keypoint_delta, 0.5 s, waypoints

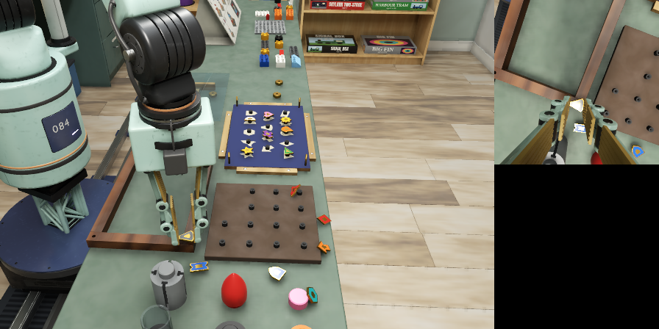R -111 538 532, 0 100 0, 99 0 17, 26. Base. Camera 589, 0 60 80, 100 0 0

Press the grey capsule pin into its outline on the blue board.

R500473500525499504475499496 B500500500
